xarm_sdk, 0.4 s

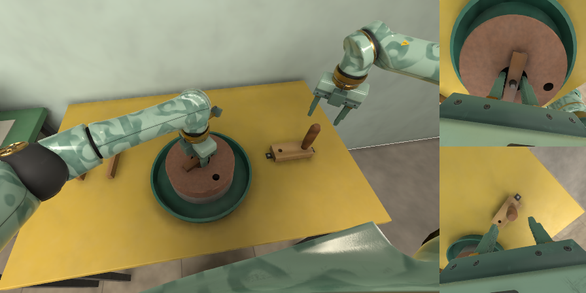R 440 -422 972, 0 0 -100, -71 -71 0, 64. L 444 -44 887, 1 0 -100, -91 -41 -1, 31. Base. Head -15 55. Camera 121 -19 1405, 55 -15 -82, -26 -97 0
right.set_servo_cartesian([440.4, -421.9, 971.8, -179.8, 0.1, -45.0])
right.set_gripper_position(496)
left.set_servo_cartesian([443.7, -44.3, 887.0, -179.6, 0.0, -65.6])
left.set_gripper_position(241)
base.move(0.0, 0.0, 0.0)
head.move(-15.1, 55.0)

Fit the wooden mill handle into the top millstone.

right.set_servo_cartesian([444.3, -422.2, 921.1, -179.8, 0.1, -45.0])
left.set_servo_cartesian([443.6, -44.5, 885.9, -179.5, -0.1, -65.6])
left.set_gripper_position(292)
